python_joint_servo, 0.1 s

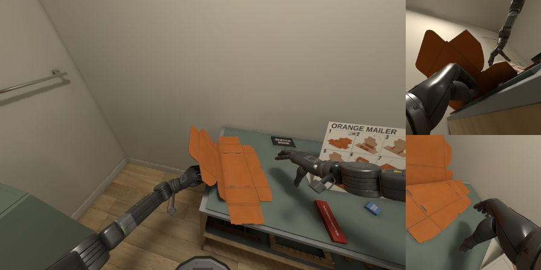R joints -19 111 -9 125 11 -17 87, 426 -347 928, 25 4 -97, 91 32 25, 96, tips 15 -12 123, 21 106 124, 4 107 126, -13 107 122, -28 104 102. L joints 26 21 -47 69 -19 54 52, 450 -33 835, 27 -91 -31, -9 30 -95, 0, tips 14 -41 124, 21 -51 126, 4 -49 125, -12 -51 122, -28 -53 109. Torso joints 296. Base. Head 0 38. Camera 96 -2 1396, 76 0 -65, 0 -100 0
right.servo_j([-0.336, 1.929, -0.160, 2.174, 0.193, -0.289, 1.523])
right.gripper.move(0.096)
right.move_thumb(0.015, -0.012, 0.123)
right.move_index(0.021, 0.106, 0.124)
right.move_middle(0.004, 0.107, 0.126)
right.move_ring(-0.013, 0.107, 0.122)
right.move_little(-0.028, 0.104, 0.102)
left.servo_j([0.446, 0.364, -0.824, 1.211, -0.323, 0.936, 0.909])
left.gripper.move(0.000)
left.move_thumb(0.014, -0.041, 0.124)
left.move_index(0.021, -0.051, 0.126)
left.move_middle(0.004, -0.049, 0.125)
left.move_ring(-0.012, -0.051, 0.122)
left.move_little(-0.028, -0.053, 0.109)
torso.move(0.296)
base.move(0.000, 0.000, 0.000)
head.move(-0.002, 0.664)

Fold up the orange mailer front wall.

right.servo_j([-0.171, 1.787, -0.296, 2.068, 0.118, -0.173, 1.487])
right.move_thumb(0.016, -0.012, 0.123)
right.move_middle(0.004, 0.106, 0.126)
left.servo_j([0.446, 0.365, -0.823, 1.212, -0.323, 0.936, 0.909])
left.move_thumb(0.015, -0.044, 0.123)
left.move_index(0.021, -0.048, 0.124)
left.move_ring(-0.012, -0.052, 0.122)
left.move_little(-0.028, -0.054, 0.109)
head.move(-0.003, 0.663)
